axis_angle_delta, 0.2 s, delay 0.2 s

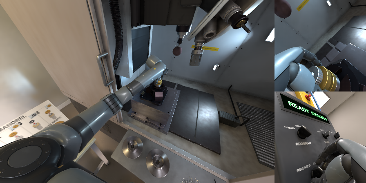R 229 -816 423, 94 -31 -14, -18 -80 57, 29, tips 17 24 124, 26 70 125, 6 69 124, -15 70 121. L 780 83 382, 6 4 -100, -96 29 -5, 44, tips 17 -16 123, 26 -77 124, 6 -76 125, -13 -42 57. Base. Head 20 40. Camera 135 29 795, 72 26 -65, 34 -94 0

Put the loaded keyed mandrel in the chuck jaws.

right position: -0.3 0.0 0.1; rotation: 0.02 -1.00 0.00 0.2; gripper: 1.4; thumb: 0.0 0.8 0.0; index: 0.0 -0.8 0.0; middle: 0.0 -0.9 0.0; ring: 0.1 -1.1 0.0
left position: -0.5 0.0 0.4; rotation: 0.09 1.00 0.02 0.5; gripper: 4.9; thumb: 0.0 0.3 0.0; index: 0.0 -0.3 0.0; middle: 0.0 -0.3 0.1; ring: 0.0 0.0 0.1
base: 0.0 0.0 0.0
head: -0.1 -0.1
